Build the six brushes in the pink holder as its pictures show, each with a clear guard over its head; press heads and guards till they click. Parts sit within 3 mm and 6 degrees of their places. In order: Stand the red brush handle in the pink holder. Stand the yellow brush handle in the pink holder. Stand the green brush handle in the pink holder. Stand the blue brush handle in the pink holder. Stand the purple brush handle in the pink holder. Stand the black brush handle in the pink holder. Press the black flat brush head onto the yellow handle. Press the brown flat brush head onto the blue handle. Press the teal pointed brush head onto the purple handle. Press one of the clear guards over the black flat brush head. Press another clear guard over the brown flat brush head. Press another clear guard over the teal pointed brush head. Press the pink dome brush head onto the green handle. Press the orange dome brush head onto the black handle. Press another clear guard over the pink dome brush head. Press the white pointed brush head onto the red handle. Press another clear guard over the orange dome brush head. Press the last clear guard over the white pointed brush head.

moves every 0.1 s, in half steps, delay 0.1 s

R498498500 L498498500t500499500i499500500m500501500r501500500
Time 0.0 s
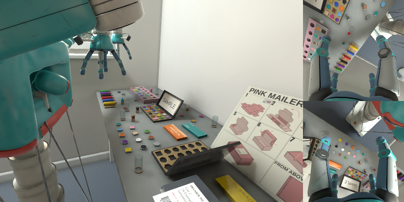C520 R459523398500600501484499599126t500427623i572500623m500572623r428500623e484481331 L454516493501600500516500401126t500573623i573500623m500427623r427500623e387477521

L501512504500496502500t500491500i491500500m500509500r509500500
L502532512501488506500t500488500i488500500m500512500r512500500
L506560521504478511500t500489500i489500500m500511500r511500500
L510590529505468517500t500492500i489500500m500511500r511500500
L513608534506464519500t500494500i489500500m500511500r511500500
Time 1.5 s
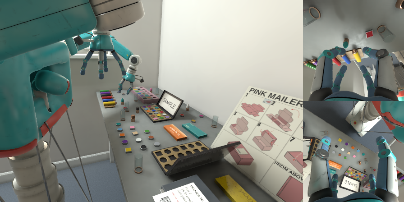C520 R459523398500600501484499599126t500427623i572500623m500572623r428500623e484480331 L460572511466594499569524432055t500536624i533500624m500467624r467500624e415486520

Lt500494499i493500498m500507498r507500498
Lt500501502i509500503m500491503r491500503
Li517500506r483500506
hold
L498494498
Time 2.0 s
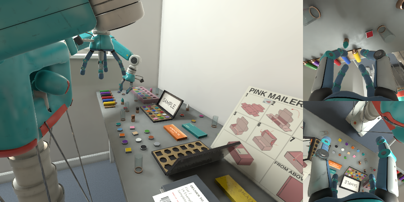C520 R459523398500600501484499599126t500427623i572500623m500572623r428500623e484480331 L460572511466594499569524432047t500531623i529500623m500471623r471500623e415486520

hold
hold
hold
B498500505
B493500518
B486500535
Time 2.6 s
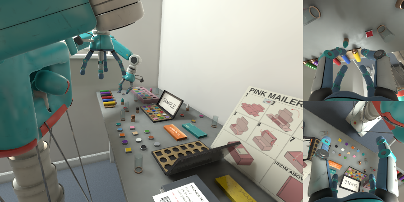C520 R459523398499600501484499599126t500427623i572500623m500572623r428500623e484480331 L459571511466594499570524432050t500532623i531500623m500469623r469500623e414485520

L492496502 B480500550
L492496502 B476501561
R500498500 B474503570
R500498502 B475504575
B477505577
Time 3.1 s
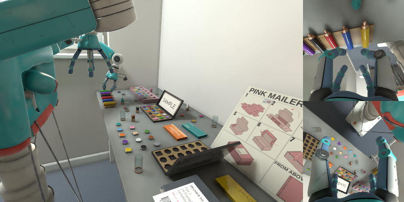C520 R444523404500600501469499595126t500427623i572500623m500572623r428500623e480480341 L428571516467594493579524444050t500532623i531500623m500468623r469500623e382486517

B481506570
B487508556
B494510536
B506511518
L504498501 B520511505
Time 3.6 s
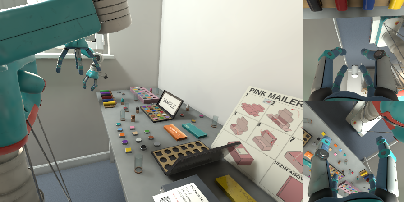C520 R431523410500600501453499588126t500427623i572500623m500572623r428500623e477480355 L396571517468594488587524458050t500532623i531500623m500468623r469500623e350486511

R504500501 L505500503 B535511489
L510500500 B546509478
B553508478
B555507478
B552506477
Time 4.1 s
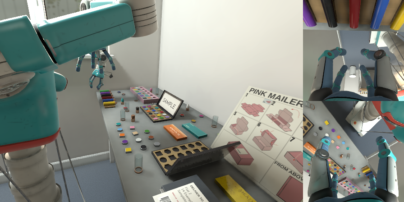C520 R447523423499600501449499586126t500427623i572500623m500572623r428500623e495480370 L407571529469594486589524462050t500532623i531500623m500468623r469500623e361486520

L498496498 B545505477
B533505477
B518505477
hold
L495494495
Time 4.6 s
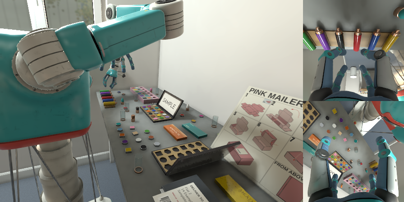C520 R465524433499600500451499587126t500427623i572500623m500572623r428500623e512480378 L428572539468594487588524460050t500532623i531500623m500468623r469500623e381486532

hold
hold
L500498500
hold
hold
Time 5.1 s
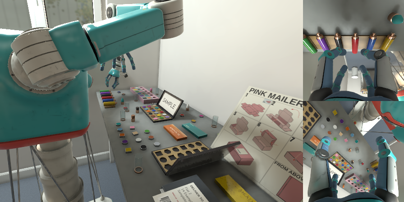C520 R466523432499600501453499588126t500427623i572500623m500572623r428500623e512480376 L430571539468594488588524458050t500532623i531500623m500468623r469500623e384486532

hold
hold
L497512493 B500500500
L494526489
L496528491
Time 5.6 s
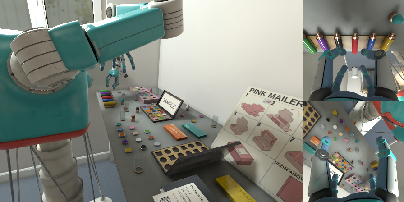C520 R466523432499600501453499588126t500427623i572500623m500572623r428500623e512480376 L429572538468594488588524458050t500532623i531500623m500468623r469500623e384486532

L499522496
L500512498
hold
L498498498
hold
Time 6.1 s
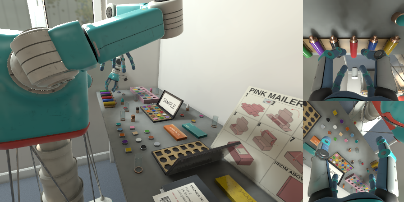C520 R466523432499600501453499588126t500427623i572500623m500572623r428500623e512480376 L429578537468594488588524458050t500532623i531500623m500468623r469500623e386488533

hold
hold
L500518500
L500540500
L500554500
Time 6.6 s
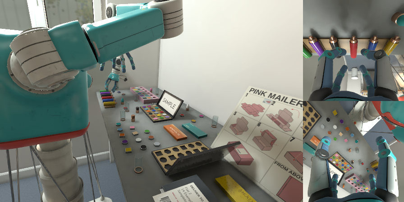C520 R465523432499600501453499588126t500427623i572500623m500572623r428500623e512480376 L429579537468594488588524459050t500532623i531500623m500468623r469500623e386488533

L502556500
L500546500
L500532498
L500514498
L498502500
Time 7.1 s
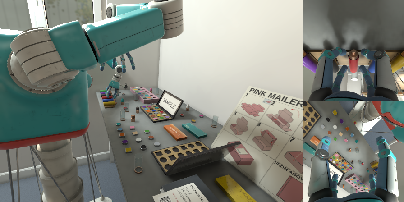C520 R466523432499600501453499588126t500427623i572500623m500572623r428500623e512480376 L430593537468594487588524458050t500532623i531500623m500468623r469500623e392495534

L498498500
hold
hold
L500498500t500494500i495500500m500505500r505500500
hold
